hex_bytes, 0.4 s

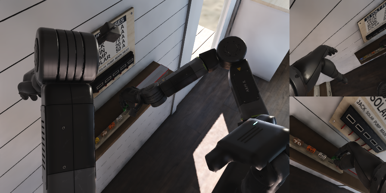R -71 841 625, -13 99 11, -77 -17 61, 2, tips 15 39 124, 24 56 126, 6 56 125, -10 40 60, -21 40 54. L -173 400 308, 0 100 0, 79 0 -61, 96, tips 15 12 123, 21 -106 124, 4 -106 125, -13 -107 122, -28 -104 102. Base. Camera 906, 1 77 63, 100 -1 0

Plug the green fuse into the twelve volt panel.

86486064A45B7FD7FEFFF80080080080080080080080080080180B7E17FC80A7F1800800800800800800000800800800800800800800800800800800800800800800800800800
